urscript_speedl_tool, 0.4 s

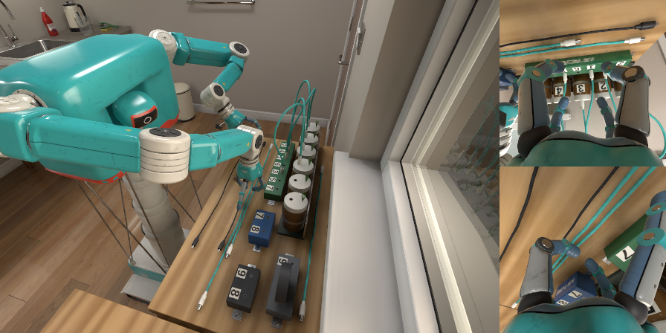R -20 622 595, -1 100 1, 93 1 -36, 15, tips 0 -14 111, 96 0 108, 0 14 111, -96 0 109. L -16 549 795, 61 77 -18, -23 38 90, 72, tips 0 42 123, 42 0 123, 0 -43 123, -43 0 123. Base. Camera 672, -2 66 75, 100 4 0

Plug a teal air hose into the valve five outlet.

speedl(in_tool([0.001, -0.005, 0.050, 0.00, -0.01, 0.10]), a=5) # right
rq_move(226) # right
set_thumb([0.000, 0.000, 0.000]) # right
set_index([0.000, 0.000, 0.000]) # right
set_middle([0.000, 0.000, 0.000]) # right
set_ring([0.000, 0.000, 0.000]) # right
speedl(in_tool([0.000, 0.000, 0.000, 0.00, 0.00, 0.00]), a=5) # left
rq_move(110) # left
set_thumb([0.000, 0.000, 0.000]) # left
set_index([0.000, 0.000, 0.000]) # left
set_middle([0.000, 0.000, 0.000]) # left
set_ring([0.000, 0.000, 0.000]) # left
set_base([0.000, 0.000, 0.000])
